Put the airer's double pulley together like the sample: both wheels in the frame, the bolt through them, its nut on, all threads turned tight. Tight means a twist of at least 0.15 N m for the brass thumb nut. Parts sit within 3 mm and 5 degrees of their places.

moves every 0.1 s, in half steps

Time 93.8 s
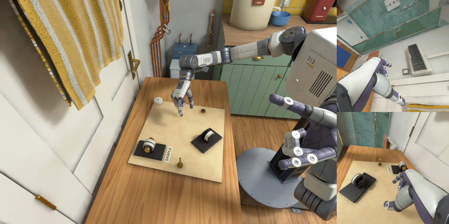C545 R514652406519594471434491426041t515509624i515585626m506544574r490541565l478540559e576634493 L545560297402483507513468594072t515512623i515395624m506457574r490460566l479461559e605640298

R431496584537486550500
R432502583537486550500
R432508583537486550500
R434514582536486548500e509480528
R434522582536486548500e513482530
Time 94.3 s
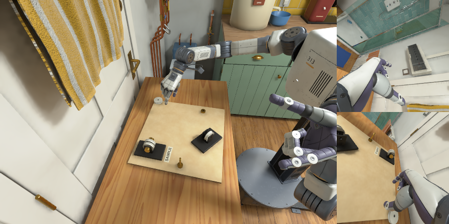C545 R496654428479598503448492415041t515508624i515585626m506544574r490541565l478540559e577627499 L545560297402483507513468594072t515512623i515395624m506457574r490460566l479461559e605640298

R434530582536486548500e518494527
R437540580536486548500
R446552568531488542500
R456560555525492534500
R474550532516496521500
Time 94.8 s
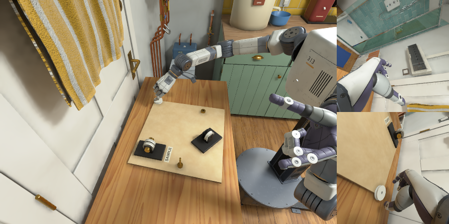C545 R481665447446581524458499409041t515508624i515585626m506544574r490541565l478540559e581628504 L545560297402483507513468594072t515512623i515395624m506457574r490460566l479461559e605640298

R488536517507498510500
R497518502
R500508500
hold
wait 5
R500502500
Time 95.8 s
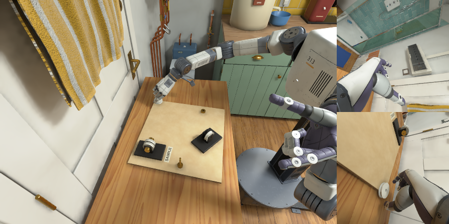C545 R480668448444579525459500409041t515508624i515585626m506544574r490541565l478540559e582630504 L545560297402483507513468594072t515512623i515395624m506457574r490460566l479461559e605640298

R500506500
R500510497
R500512497
R500514497
R500514500
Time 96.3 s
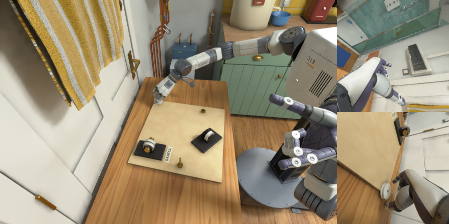C545 R480670447444579525458500409041t515508624i515585626m506544574r490541565l478540559e582631504 L545560297402483507513468594072t515512623i515395624m506457574r490460566l479461559e605640298

R500514500
R500512500
R500512500
R500510500501500502500
R500508500
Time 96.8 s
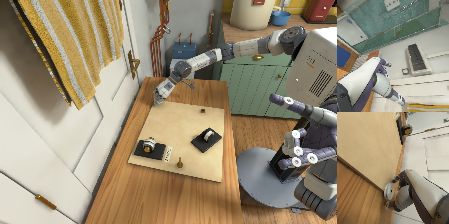C545 R480673447444579525459500409041t515508624i515585626m506544574r490541565l478540559e583632503 L545560297402483507513468594072t515512623i515395624m506457574r490460566l479461559e605640298

hold
hold
Ri501500500
hold
R500504500
hold
R500500500
hold
hold
Ri501500500
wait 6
Rt500504500i500495500
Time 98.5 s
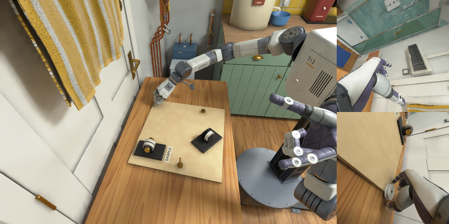C545 R480674447444579525458500409041t515508624i515585625m506544574r490541565l478540559e583632503 L545560297402483507513468594072t515512623i515395624m506457574r490460566l479461559e605640298

hold
Rt500504500i500495500
Rt500499500i500499500
Rt500506500i501493500m500500499
Rt501515498i502484498m500500497r500500497l501500498
Rt502524496i503476496
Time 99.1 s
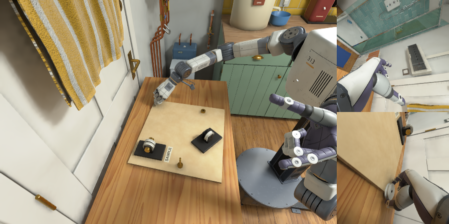C545 R480674447444579525459500409029t515516624i515577625m506544573r490541565l479539559e583632503 L546560297402483507513468594072t515512623i515395624m506457574r490460566l479461559e605640298

Rt500498500i500502500m500500502r500500501l500500501
Rt500507499i500491499m500500502r500500502l500500501
Rt501517497i502482497m500500498r500500499l500500499
R500502500t502527494i503474494r500500497
Rm500500497l501500497
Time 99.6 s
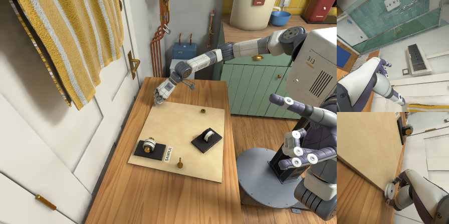C545 R480674447444579525459500409028t515517624i515576625m506544570r490541563l479539557e583632503 L545560297402483507513468594072t515512623i515395624m506457574r490460566l479461559e605640298

Rt502526494i503473493m500500497r500500497
Rm500500497l501501498
Rm500500497r500500497l500500498
hold
Rm500500497r500501497l500500498
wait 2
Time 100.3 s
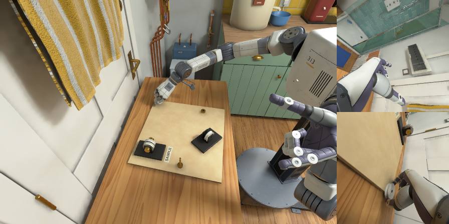C545 R480674447444579526459500409028t515517624i514576625m506544565r490541558l479540553e583632503 L546560297402483507513468594072t515512623i515395624m506457574r490460566l479461559e605640298

R503484498498500497500m500501498r499501498l500501499
R509462488494502492500
R523436468484506482500
R542424446477508470500t501527493r500501499l500501499
R556424428470512460500
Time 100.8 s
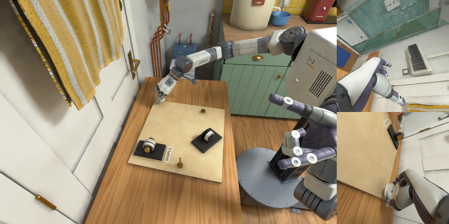C545 R485664441454587519455496411028t515517624i514575625m506545563r490542556l478541552e581629503 L545560297402483507513468594072t515512623i515395624m506457574r490460566l479461559e605640298

R563434420466512455500
R563448420464514452500
R564454419464514452500
R564462419464514452500
R567468420464514452500
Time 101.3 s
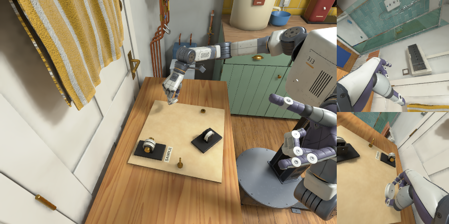C545 R503651420493600493442490419028t514517624i514576625m506545563r490543556l478542551e576628497 L545560297402483507513468594072t515512623i515395624m506457574r490460566l479461559e605640298

R567474420464514452500
R567480420464512452500e496520478
R566488418464512452500e502526479
R568492417464514452500
R571502414464514452500
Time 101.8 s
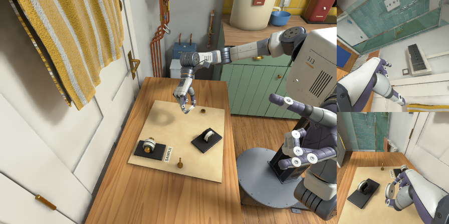C545 R521646397531587461429493429028t514517624i514576625m506545563r490543556l478542551e575634491 L545560297402483507513468594072t515512623i515395624m506457574r490460566l479461559e605640298

R569512418465514454500
R564528425470512460500
R550536440477510470500
R534538462486506481500
R517530480492502493500
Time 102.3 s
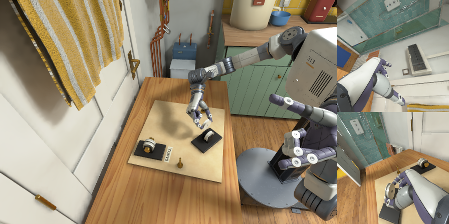C545 R536651380549562439422500437028t514517624i514576625m506545563r490543556l478542551e581647486 L545560297402483507513468594072t515512623i515395624m506457574r490460566l479461559e605640298

R505518494
R502506499
hold
hold
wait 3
R498498501
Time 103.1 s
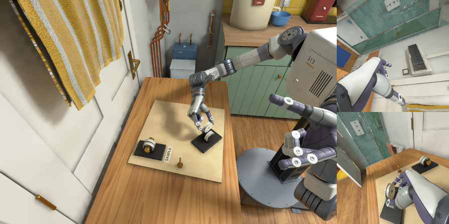C545 R537653379549562439422500437028t514517624i514576625m506545563r490543556l478542551e582648485 L545560297402483507513468594072t515512623i515395624m506457574r490460566l479461559e605640298

hold
hold
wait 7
R500504500503502500500
R500508500505502504500
R500510503508504507500
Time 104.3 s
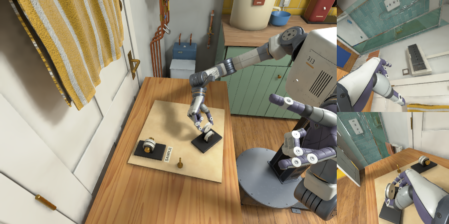C545 R536654379548563439422500438028t514517624i514576625m506545563r490543556l478542551e582648485 L545560297402483507513468594072t515512623i515395624m506457574r490460566l479461559e605640298

R500510503506504505500
R498510501504502502500
R500512500
R500512500
R500500500
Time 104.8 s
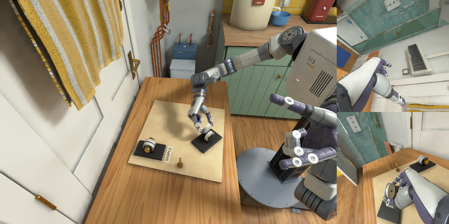C545 R536656379546566440421500439028t516518624i515576625m506545563r490543556l478542551e582648486 L546560297402482507513468594072t515512623i515395624m506457574r490460566l479461559e605640298

hold
hold
hold
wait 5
R500500500
R500500500494500495500
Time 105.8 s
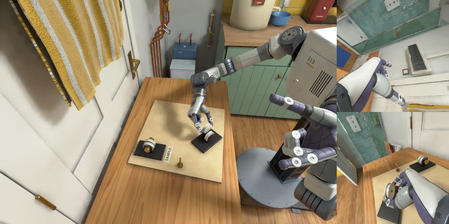C545 R536656379546566441421500439028t515517624i515576625m506545563r490543556l478542551e582647486 L546560297402483507513468594072t515512623i515395624m506457574r490460566l479461559e605640298

R500500500486500488500
R500504500486500488500
R500508500
R502512499497500500500
R500500500500500500500
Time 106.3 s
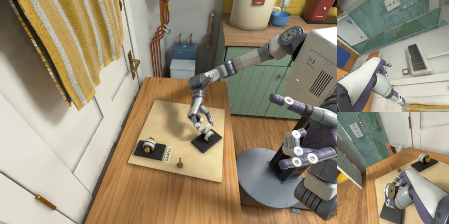C545 R537656379550558436421500439028t515517624i515576625m506545563r490543556l478542551e584650485 L546560297402483507513468594072t515512623i515395624m506457574r490460566l479461559e605640298

hold
hold
hold
R502498499
hold
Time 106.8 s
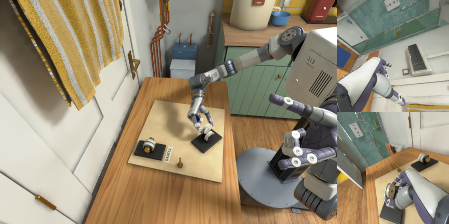C545 R537656379550559436421501439028t514518624i515576625m506545563r490543556l478542551e584650486 L545560297402483507513468594072t515512623i515395624m506457574r490460566l479461559e605640298

hold
hold
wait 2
R498496501502500503500
R497494502509500508500t503526494
R497498502509500508500
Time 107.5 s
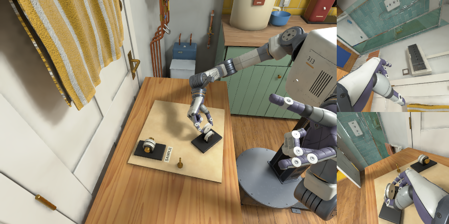C545 R536655379548562438421500439028t514517624i515576625m506545563r490543556l478542551e583649486 L545560297402483507513468594072t515512623i515395624m506457574r490460566l479461559e605640298

R498506501505500504500
R500512500
R500514500
R500498500
hold
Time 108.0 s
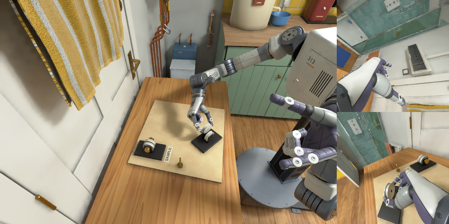C545 R536656379547563439421500439028t517517624i515575625m506545563r490543556l478542551e583649486 L546560297402482507513468594072t515512623i515395624m506457574r490460566l479461559e605640298

hold
hold
hold
hold
hold
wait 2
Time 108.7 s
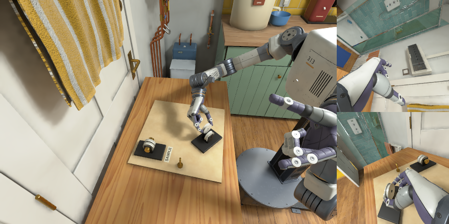C545 R536656379547563439421500439028t516517624i514575625m506545563r490543556l478542551e583648486 L545560297402483507513468594072t515512623i515395624m506457574r490460566l479461559e605640298

R500498500501500502500t500526494
R500494500505500504500
R502488499506500505500
R503486500508500507500
R503486500508498507500
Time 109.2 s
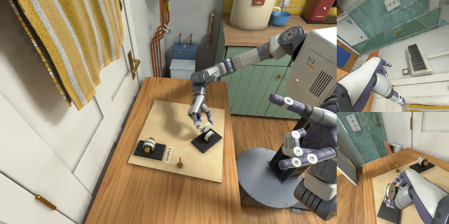C545 R536654380545568442421500439028t513517624i515575625m506545563r490543556l478542551e581647486 L545560297402483507513468594072t515512623i515395624m506457574r490460566l479461559e605640298

R500486500508498507500
R499492498506500505500
R502502499504500502500
R502508499
R500512500t504527494
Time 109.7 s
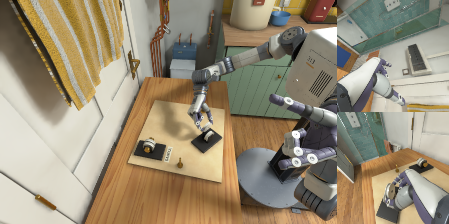C545 R536653379543571445421500438028t513517624i515575625m506545563r490543556l478542551e580645486 L545560297402483507513468594072t515512623i515395624m506457574r490460566l479461559e605640298

R500512500
R500512500
R500512500
R500514500
R500514500
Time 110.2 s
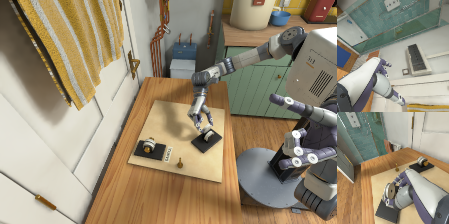C545 R536656379543571444421500438028t517517624i515575625m506545563r490543556l478542551e581646486 L546560297402483507513468594072t515512623i515395624m506457574r490460566l479461559e605640298

R500498500t500527493
hold
hold
hold
hold
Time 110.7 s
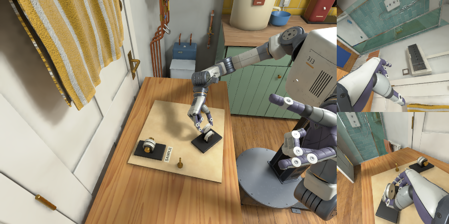C545 R536655379543571445421500438028t514517624i515576625m506545563r490543556l478542551e581646486 L545560297402483507513468594072t515512623i515395624m506457574r490460566l479461559e605640298

hold
hold
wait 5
R500498503499494498500
R498494504496488495500
R497496502
